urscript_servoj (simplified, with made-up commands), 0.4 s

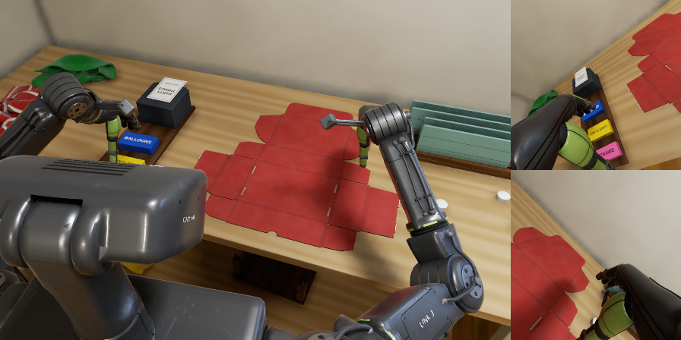R joints 61 38 -37 89 38 -77 25, 643 -268 958, 21 -3 -98, 98 5 21, 96, tips 15 -12 123, 21 106 124, 4 106 125, -13 107 122, -28 104 102. L joints 64 50 -38 111 56 -99 41, 511 262 988, 0 0 -100, -100 0 0, 96, tips 15 12 123, 21 -106 124, 4 -106 125, -13 -107 122, -28 -104 102. Torso joints 341. Base. Camera -136 -185 1618, 69 16 -71, 20 -98 -2
right: servoj([1.0592, 0.6655, -0.6432, 1.5540, 0.6713, -1.3452, 0.4380])
right: rq_move(0)
right: set_thumb([0.015, -0.012, 0.123])
right: set_index([0.021, 0.106, 0.124])
right: set_middle([0.004, 0.106, 0.125])
right: set_ring([-0.013, 0.107, 0.122])
right: set_little([-0.028, 0.104, 0.102])
left: servoj([1.1148, 0.8726, -0.6604, 1.9398, 0.9725, -1.7199, 0.7107])
left: rq_move(0)
left: set_thumb([0.015, 0.012, 0.123])
left: set_index([0.021, -0.106, 0.124])
left: set_middle([0.004, -0.106, 0.125])
left: set_ring([-0.013, -0.107, 0.122])
left: set_little([-0.028, -0.104, 0.102])
set_torso([0.341])
set_base([0.000, 0.000, 0.0000])

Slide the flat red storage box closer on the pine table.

right: servoj([1.0748, 0.6501, -0.6489, 1.5124, 0.7182, -1.5526, 0.5328])
set_base([0.000, 0.000, -0.0003])
